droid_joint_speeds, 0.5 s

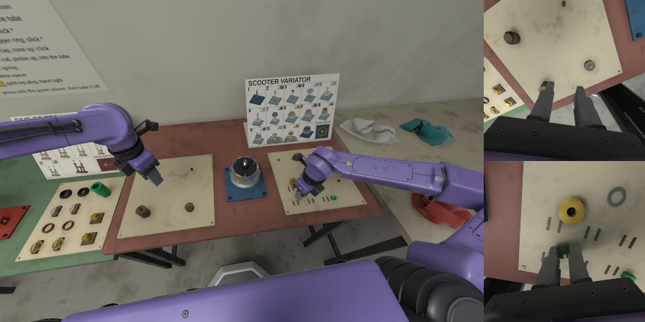R joints 111 76 51 132 56 87 6, 370 -279 20, 0 0 -100, 39 -92 0, 19. L joints 150 45 35 120 -34 -82 -146, 425 216 176, 0 0 -100, -62 -78 0, 34. Torso joints 703. Base. Head -9 53. Camera 124 -11 605, 60 -9 -80, -15 -99 0

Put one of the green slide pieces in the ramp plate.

[0.12, -0.06, 0.17, 0.03, 0.13, 0.24, 0.03, 1.00, 0.00, 0.00, 0.00, -0.01, 0.01, -0.01, 0.00, 0.63, -0.003, 0.000, 0.000, 0.000, 0.00, 0.00]
